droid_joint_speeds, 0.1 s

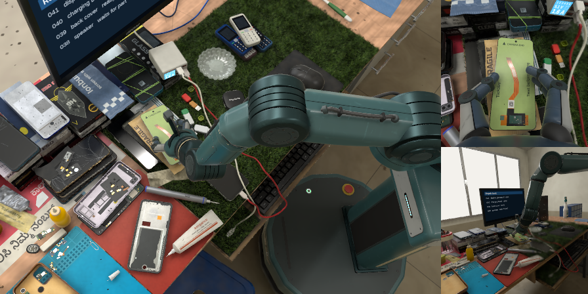R joints -9 13 74 89 77 -41 59, 607 -149 52, 32 -67 -67, -85 -52 11, 46, tips 0 -31 122, 10 24 122, -10 34 124. Torso joints 728. Camera 601 328 955, -12 -43 -89, -99 7 10

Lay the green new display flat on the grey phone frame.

[0.07, -0.02, -0.33, 0.73, -1.23, 0.04, 0.66, 0.71, 0.000, 0.000, 0.000, 0.000, 0.000, 0.000, 0.000, 0.000, 0.000, 0.000]
